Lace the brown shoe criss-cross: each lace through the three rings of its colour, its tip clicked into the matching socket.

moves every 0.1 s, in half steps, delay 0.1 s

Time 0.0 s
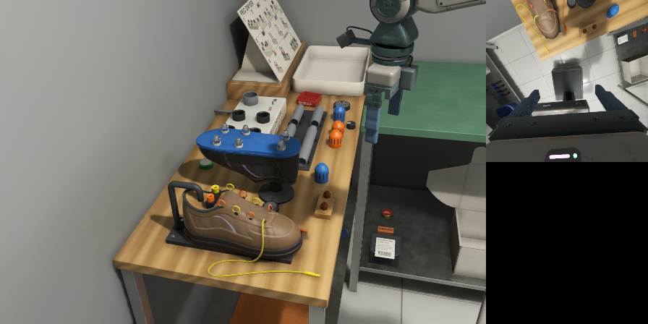C533 R556606442500600500556500583110e624530389

hold
R492504500501498501500
R477510499501496504500
R458520499503492506500
R436530500505488509500
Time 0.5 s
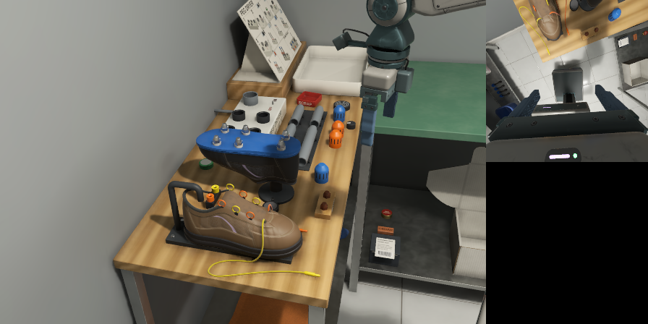C533 R549609442496600502552501585110e622530391

R424536498505484511500
R419538497507484513500
R419538497507484513500
R418536495507484513500
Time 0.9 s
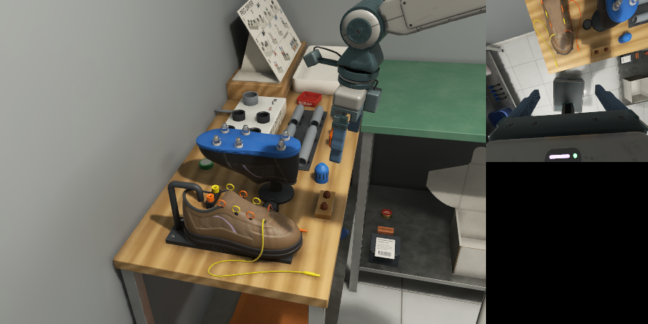C533 R534617441488599505542501591110e614531398

R419536497505484511500
R422536497504484513500
R435532498505486511500
R453522497505490509500
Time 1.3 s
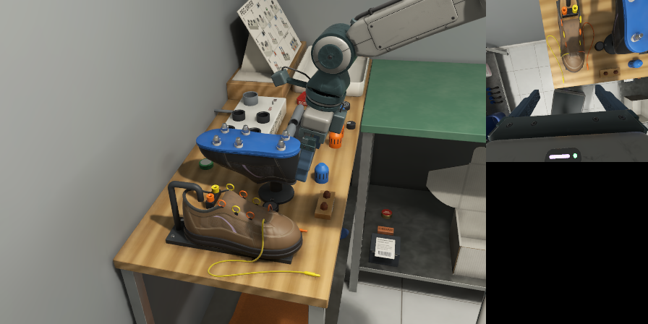C533 R517624440479598507532500595110e604534404

R473512498
R490504501500498503500
R499500501
hold
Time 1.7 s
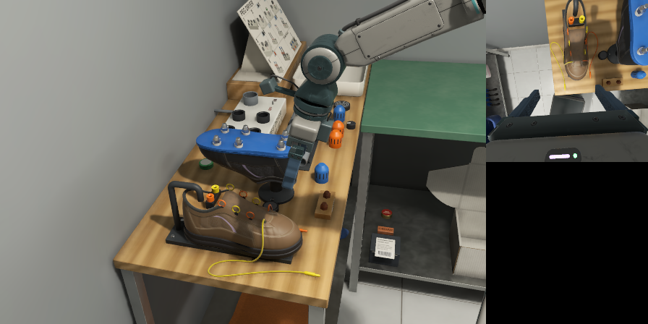C533 R514626440477597507529500596110e602534405

hold
hold
R503518497500502497460
R504540493497502494460
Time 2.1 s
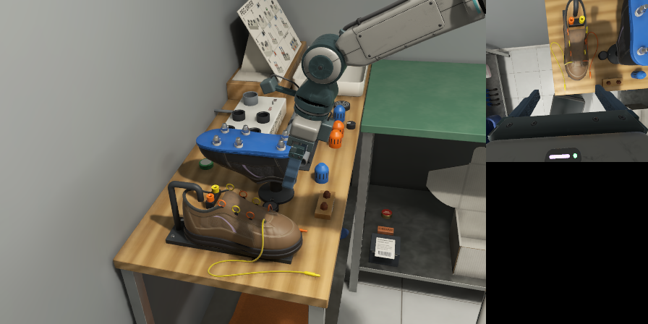C533 R514627440477597507530500595098e602535406

R506568489496502490460
R509586486496502487460
R509594483495502486464
R509594483495504486500
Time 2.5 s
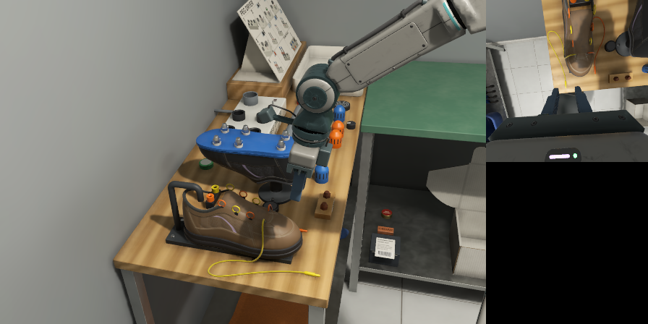C533 R516644437486599504531500595022e593538410

R509594486495504486500
R507596487496502487500
R507596490497502489500
R504596493499502493500
